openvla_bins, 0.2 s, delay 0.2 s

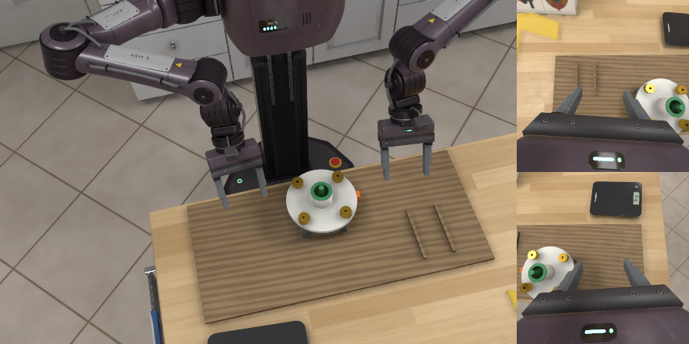R -30 54 1352, 23 88 43, -95 29 -8, 76. L 325 -1 1362, 12 90 43, -99 12 2, 76. Base. Camera 1366, -8 -52 -85

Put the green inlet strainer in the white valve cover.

128 128 128 128 128 128 177 128 128 128 128 128 128 177 128 128 128
